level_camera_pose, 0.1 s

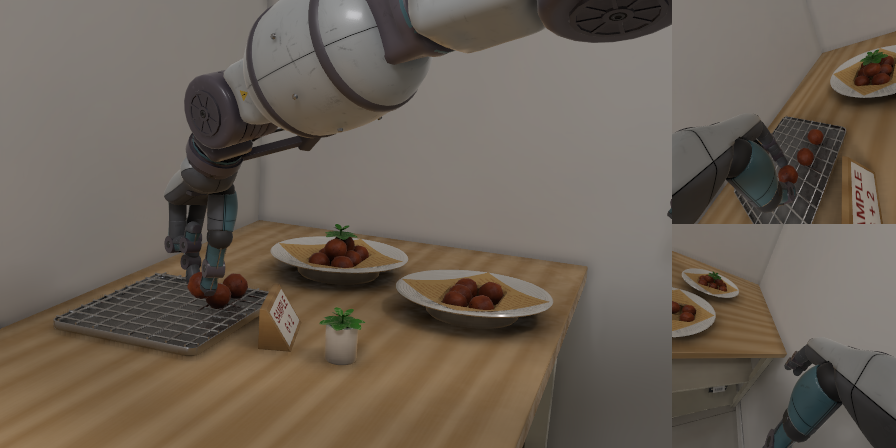R 574 243 1288, 0 100 0, -50 0 86, 119, tips 21 -14 152, 30 130 154, 6 130 155. L -152 316 1090, 0 100 -1, 57 -1 -82, 14, tips 21 -34 153, 24 -81 155, 9 -55 86. Base. Camera 384, 1 22 98, 100 -6 0
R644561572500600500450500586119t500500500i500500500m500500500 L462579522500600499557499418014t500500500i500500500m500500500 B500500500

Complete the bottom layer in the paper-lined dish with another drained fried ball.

L469572525501600498556498417000t500497500i500503499
